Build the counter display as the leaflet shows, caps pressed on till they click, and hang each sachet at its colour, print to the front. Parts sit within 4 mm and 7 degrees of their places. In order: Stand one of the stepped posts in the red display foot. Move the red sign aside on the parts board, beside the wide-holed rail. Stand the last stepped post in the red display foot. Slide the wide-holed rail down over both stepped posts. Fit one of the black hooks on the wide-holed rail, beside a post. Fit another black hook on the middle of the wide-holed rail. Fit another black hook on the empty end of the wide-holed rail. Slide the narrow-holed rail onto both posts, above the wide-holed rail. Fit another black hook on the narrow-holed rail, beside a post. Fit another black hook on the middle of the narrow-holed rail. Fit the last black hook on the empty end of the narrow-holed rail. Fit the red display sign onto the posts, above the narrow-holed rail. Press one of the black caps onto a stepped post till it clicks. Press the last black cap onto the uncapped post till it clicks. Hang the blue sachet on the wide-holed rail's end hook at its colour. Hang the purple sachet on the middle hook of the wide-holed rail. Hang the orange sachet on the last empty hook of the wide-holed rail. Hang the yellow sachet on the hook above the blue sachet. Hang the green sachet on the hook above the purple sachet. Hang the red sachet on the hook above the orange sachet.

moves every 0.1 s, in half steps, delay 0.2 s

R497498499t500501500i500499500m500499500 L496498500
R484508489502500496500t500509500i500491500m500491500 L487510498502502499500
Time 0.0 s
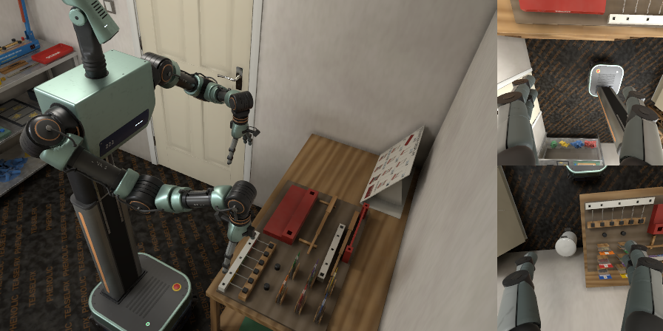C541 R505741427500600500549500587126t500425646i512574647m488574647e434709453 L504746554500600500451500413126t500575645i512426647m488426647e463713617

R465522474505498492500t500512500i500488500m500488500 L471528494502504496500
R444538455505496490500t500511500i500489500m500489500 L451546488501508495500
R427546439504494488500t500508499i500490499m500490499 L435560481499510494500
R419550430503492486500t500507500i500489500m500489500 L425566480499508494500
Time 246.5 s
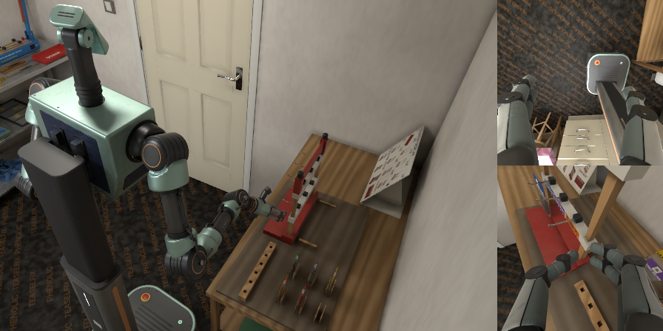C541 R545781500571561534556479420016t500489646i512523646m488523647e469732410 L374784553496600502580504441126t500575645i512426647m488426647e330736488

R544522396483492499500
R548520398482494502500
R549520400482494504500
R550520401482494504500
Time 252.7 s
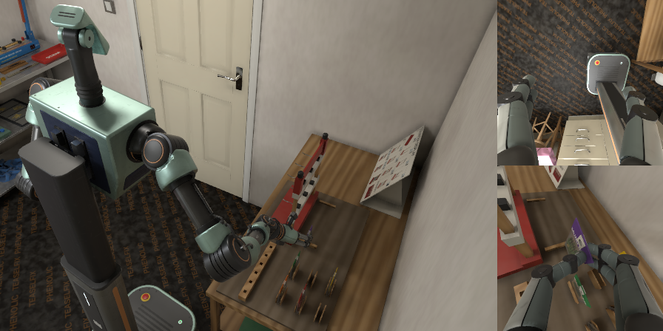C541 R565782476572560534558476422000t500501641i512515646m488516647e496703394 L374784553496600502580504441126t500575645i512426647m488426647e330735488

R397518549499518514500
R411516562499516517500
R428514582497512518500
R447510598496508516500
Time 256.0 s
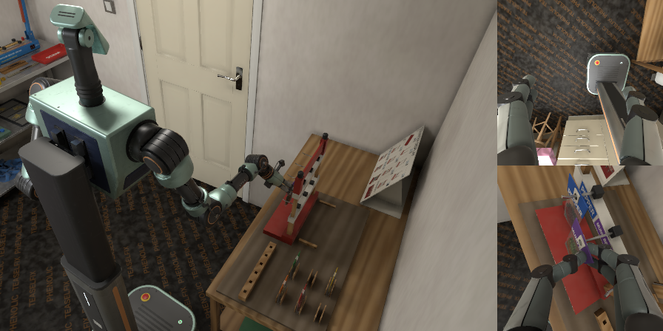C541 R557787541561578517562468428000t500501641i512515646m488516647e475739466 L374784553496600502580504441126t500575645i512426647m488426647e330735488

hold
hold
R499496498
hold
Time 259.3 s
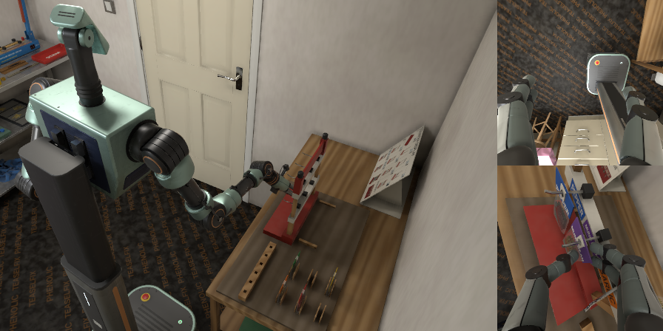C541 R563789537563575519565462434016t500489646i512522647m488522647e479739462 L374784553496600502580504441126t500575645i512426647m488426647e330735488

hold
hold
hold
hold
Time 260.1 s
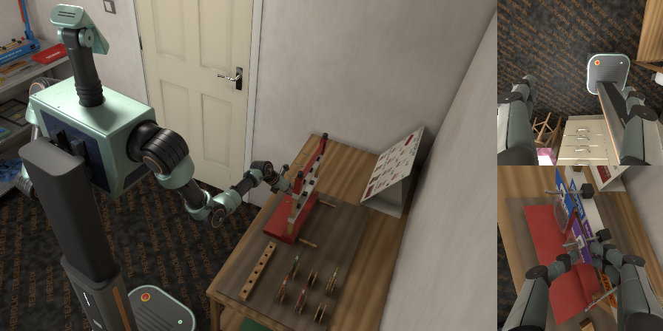C541 R563789537563575519565462434016t500489646i512522647m488522647e479739462 L374784553496600502580504441126t500575645i512426647m488426647e330735488

hold
hold
hold
hold
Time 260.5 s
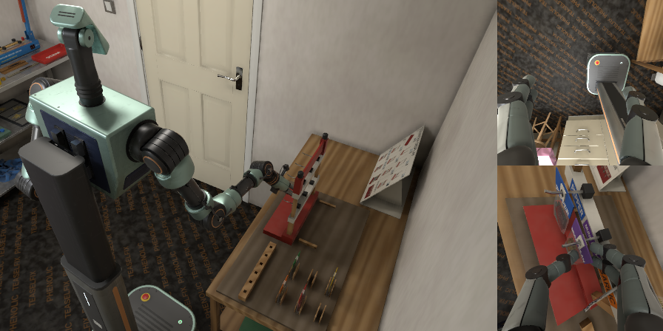C541 R563789537563575519565462434016t500489646i512522647m488522647e479739462 L374784553496600502580504441126t500575645i512426647m488426647e330735488

hold
R493480488500498500500
R485460476
R476448468503498498500
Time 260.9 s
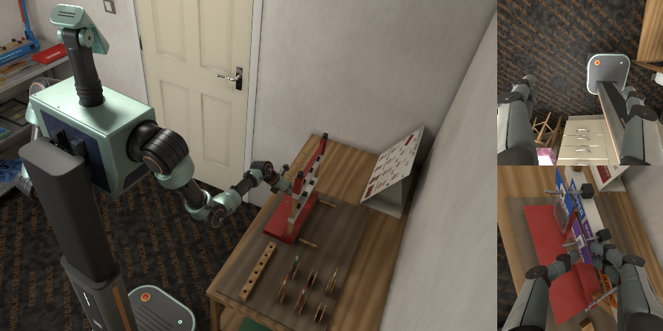C541 R563789537563575519565462434016t500489646i512522647m488522647e479739462 L374784553496600502580504441126t500575645i512426647m488426647e330735488

R464450464508498498500
R444460450515496493500
R427470434520496490500
R430478416519496489500
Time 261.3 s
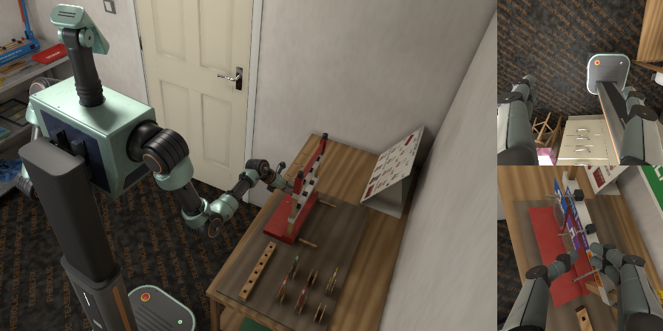C541 R557779530564573523566464434016t500489646i512522647m488522647e476740453 L374784553496600502580504441126t500575645i512426647m488426647e330735488

R447484406514494489500
R474492396506492487500
R499498391501488486500
R529506398494486487500
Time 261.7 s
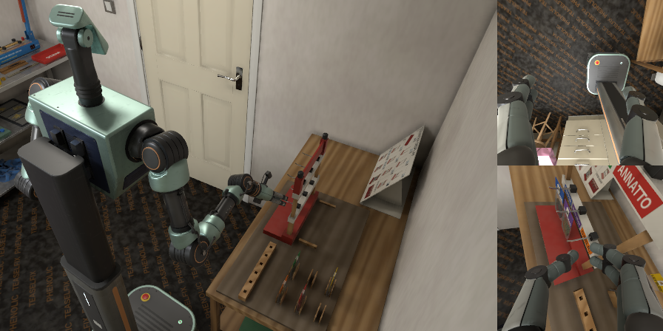C541 R544775513568565534566467432016t500489646i512522647m488522647e468739427 L374784553496600502580504441126t500575645i512426647m488426647e330735488

R552514409492486491500
R572518423492492495500
R577516439496498498500
R568510458502504499500
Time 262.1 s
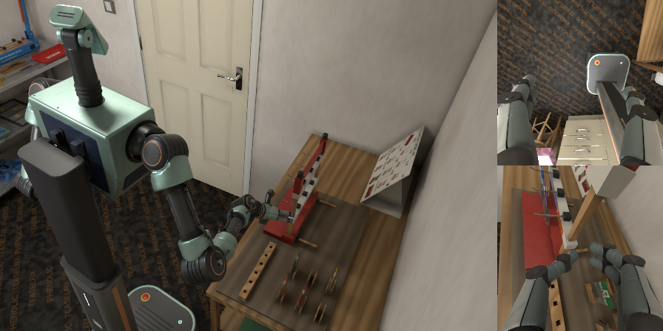C541 R552777493570561538569459440016t500489646i512522647m488522647e481721401 L374784553496600502580504441126t500575645i512426647m488426647e330735488

R548504475504506500500
R526500489
hold
hold
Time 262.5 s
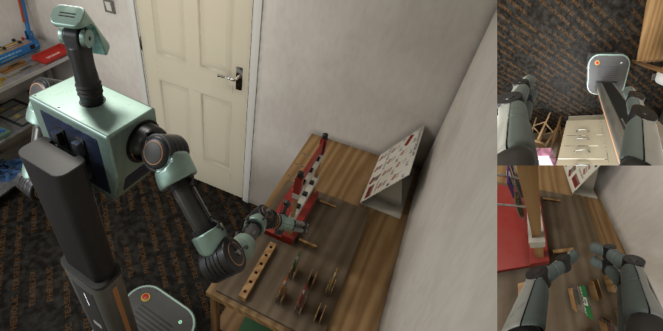C541 R565779485571560538567460438016t500489646i512522647m488522647e493710397 L374784553496600502580504441126t500575645i512426647m488426647e330735488

hold
B498501495
B493505481
B486511462
R493494497 B480516448
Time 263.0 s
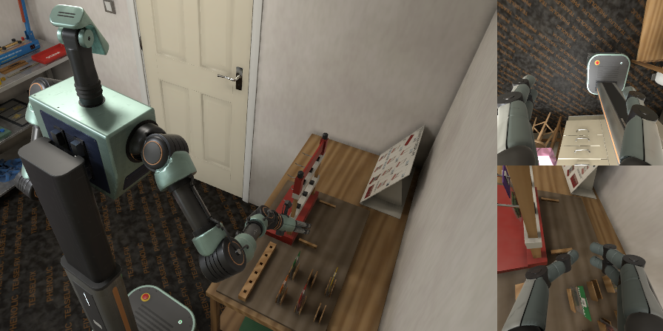C541 R565779484571560537567460438016t500489646i512522647m488522647e493710397 L374784553496600502580504441126t500575645i512426647m488426647e330735489

B477518441
B479516446
B484511459
B492506478
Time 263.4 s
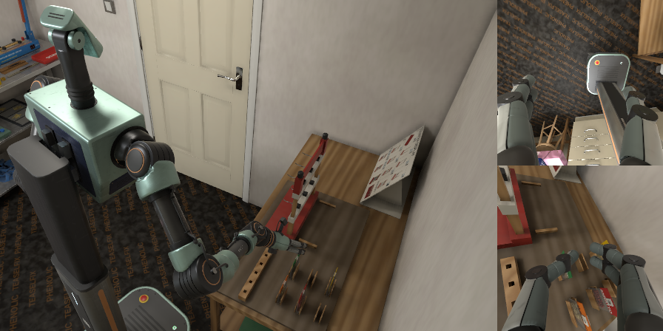C541 R557779458575560527558460429016t500489646i512522647m488522647e474709382 L377784552497600503572504430126t500575645i512426647m488426647e324735494

hold
hold
hold
R497498499500502500500
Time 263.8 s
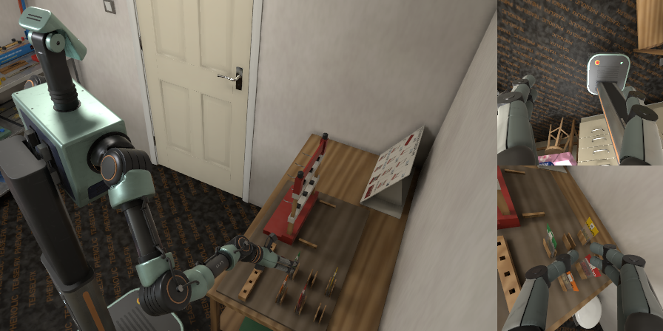C541 R550778443577560522552459425016t500489646i512522647m488522647e462710374 L378783551497600503566504425126t500575645i512426647m488426647e321736498

hold
hold
hold
hold
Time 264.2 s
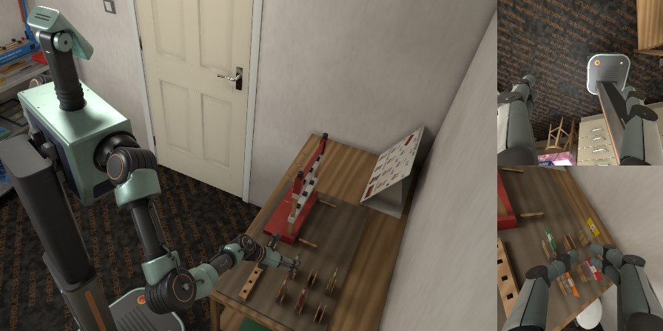C541 R551779444577560521552460425016t500489646i512522647m488522647e462710374 L379784552497600503566504425126t500575645i512426647m488426647e322735498

hold
R487516482496496505500
R469532460490492511500
R455546438486488516500
